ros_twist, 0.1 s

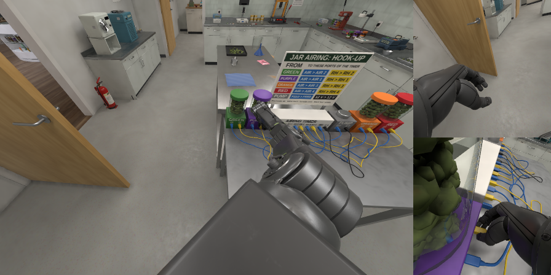R 358 -752 48, 39 -19 -90, -78 -59 -21, 10, tips 6 29 104, 19 50 106, 4 53 105, -8 36 47, -18 35 43. L 335 401 140, 3 -37 -93, -100 -8 0, 21, tips 12 -22 105, 20 -56 106, 5 -56 105, -8 -34 56, -18 -33 50. Base. Head -42 48. Camera 109 -52 660, 50 -45 -74, -67 -74 0

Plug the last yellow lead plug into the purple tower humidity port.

right_twist: {linear: {x: -0.053, y: 0.024, z: 0.101}, angular: {x: 0.01, y: 0.02, z: 0.00}}
right_gripper: {position: 0.012}
right_thumb: {thumb_x: 0.002, thumb_y: -0.010, thumb_z: 0.001}
right_index: {index_x: 0.000, index_y: 0.000, index_z: 0.000}
right_middle: {middle_x: 0.000, middle_y: 0.019, middle_z: 0.003}
right_ring: {ring_x: 0.000, ring_y: 0.000, ring_z: 0.000}
right_little: {little_x: 0.000, little_y: 0.000, little_z: 0.000}
left_twist: {linear: {x: 0.007, y: -0.004, z: -0.001}, angular: {x: 0.00, y: 0.00, z: 0.00}}
left_gripper: {position: 0.021}
left_thumb: {thumb_x: 0.000, thumb_y: 0.000, thumb_z: 0.000}
left_index: {index_x: 0.000, index_y: 0.000, index_z: 0.000}
left_middle: {middle_x: 0.000, middle_y: 0.000, middle_z: 0.000}
left_ring: {ring_x: 0.000, ring_y: 0.000, ring_z: 0.000}
left_little: {little_x: 0.000, little_y: 0.000, little_z: 0.000}
cmd_vel: {linear: {x: 0.000, y: 0.000}, angular: {z: 0.00}}
head: {pan: 0.00, tilt: 0.00}
